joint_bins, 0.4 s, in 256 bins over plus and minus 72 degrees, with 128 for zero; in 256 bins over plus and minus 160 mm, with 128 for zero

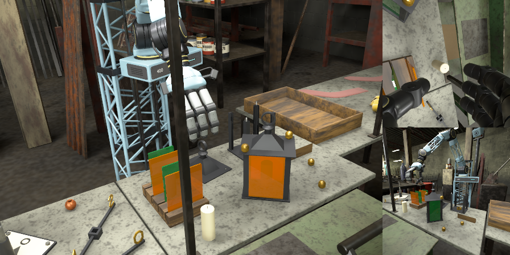R joints 33 33 -3 100 29 23 -30, 731 -425 1070, 45 -13 -89, 77 -46 45, 50, tips 0 -38 176, 30 35 178, 0 35 178, -30 35 178. Torso joints 567. Base. Camera 1318 -1059 1486, -63 65 -42, 74 67 -6

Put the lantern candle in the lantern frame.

117 145 115 101 108 152 144 84 128 128 128 128 128 128 128 128 128 128 128 128 129 128 128 128
